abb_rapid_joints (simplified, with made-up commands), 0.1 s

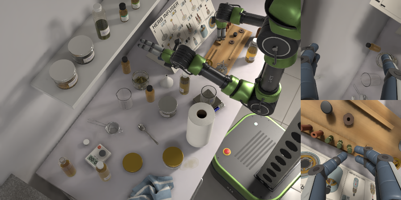R joints -22 8 77 -34 -72 -112, 512 -100 72, -8 1 -100, -76 64 7, 15, tips 0 -16 145, 12 16 147, -12 16 147. L joints 22 -10 122 21 -84 4, 550 335 305, 92 14 -36, -27 -43 -86, 126, tips 0 75 145, 12 -74 147, -12 -74 147. Torso joints 751. Base. Camera -200 951 1588, 39 -30 -87, -68 -74 -5
T_ROB_R: MoveAbsJ [-22.4,8.0,77.0,-34.2,-71.8,-111.5], v10, fine, tool0;
T_ROB_R: g_MoveTo 14.5;
T_ROB_R: Set_thumb [0.0,-16.1,145.4];
T_ROB_R: Set_index [11.5,15.6,146.8];
T_ROB_R: Set_middle [-11.5,15.6,146.8];
T_ROB_L: MoveAbsJ [21.9,-10.4,121.6,21.2,-83.8,3.5], v10, fine, tool0;
T_ROB_L: g_MoveTo 126.1;
T_ROB_L: Set_thumb [0.0,75.2,145.4];
T_ROB_L: Set_index [11.5,-74.1,146.5];
T_ROB_L: Set_middle [-11.5,-74.1,146.5];
Set_torso [751.1];
Set_base [0.0,0.0,0.0];

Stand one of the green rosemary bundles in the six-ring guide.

T_ROB_R: MoveAbsJ [-22.4,8.4,75.0,-34.5,-70.4,-110.5], v80, fine, tool0;
T_ROB_R: g_MoveTo 14.2;
T_ROB_R: Set_thumb [0.0,-16.3,145.4];
T_ROB_R: Set_index [11.5,15.4,146.8];
T_ROB_R: Set_middle [-11.5,15.5,146.8];
Set_base [0.0,-0.1,0.0];
